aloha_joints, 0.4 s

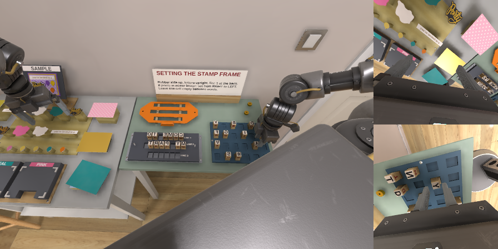R joints 69 81 -108 120 -56 -22 63, 284 -485 65, 0 0 -100, -87 50 0, 33. L joints 94 2 -133 30 -69 38 118, 700 236 206, 1 0 -100, -10 -100 0, 110. Torso joints 838. Base. Head -28 55. Camera 113 -35 717, 50 -27 -82, -47 -88 0
[1.634, 0.038, -2.325, 0.517, -1.197, 0.670, 2.060, 1.00, 1.202, 1.415, -1.890, 2.103, -0.985, -0.382, 1.107, 0.30, 0.838, 0.000, 0.000, 0.000, -0.495, 0.968]

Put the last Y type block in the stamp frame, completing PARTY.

[1.635, 0.038, -2.323, 0.518, -1.197, 0.668, 2.061, 1.00, 1.137, 1.376, -1.911, 2.043, -0.895, -0.402, 1.064, 0.30, 0.838, 0.000, 0.000, 0.000, -0.495, 0.968]
